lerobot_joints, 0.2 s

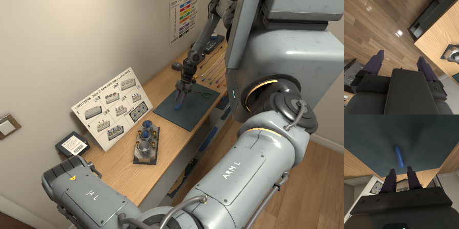R joints 44 84 -109 105 -6 5 40, 266 -388 75, 26 44 -86, -86 52 1, 31. L joints 106 54 -128 98 -64 6 132, 480 374 269, 0 0 -100, 0 -100 0, 94. Torso joints 768. Base. Camera 249 529 951, 5 -67 -74, -100 -7 0
{"right_j1.pos": 43.9, "right_j2.pos": 83.7, "right_j3.pos": -109.3, "right_j4.pos": 105.3, "right_j5.pos": -6.3, "right_j6.pos": 5.0, "right_j7.pos": 40.0, "right_grip.pos": 33, "left_j1.pos": 106.4, "left_j2.pos": 54.0, "left_j3.pos": -128.0, "left_j4.pos": 97.8, "left_j5.pos": -64.4, "left_j6.pos": 6.3, "left_j7.pos": 132.0, "left_grip.pos": 100, "t1.pos": 768.0, "forward.pos": 0.0, "left.pos": 0.0, "turn_left.pos": 0.0}

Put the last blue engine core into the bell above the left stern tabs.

{"right_j1.pos": 38.1, "right_j2.pos": 82.6, "right_j3.pos": -111.4, "right_j4.pos": 97.6, "right_j5.pos": 8.2, "right_j6.pos": 19.4, "right_j7.pos": 39.5, "right_grip.pos": 33, "left_j1.pos": 106.4, "left_j2.pos": 54.0, "left_j3.pos": -128.0, "left_j4.pos": 97.8, "left_j5.pos": -64.4, "left_j6.pos": 6.2, "left_j7.pos": 132.0, "left_grip.pos": 100, "t1.pos": 768.1, "forward.pos": -0.1, "left.pos": 0.0, "turn_left.pos": 0.0}
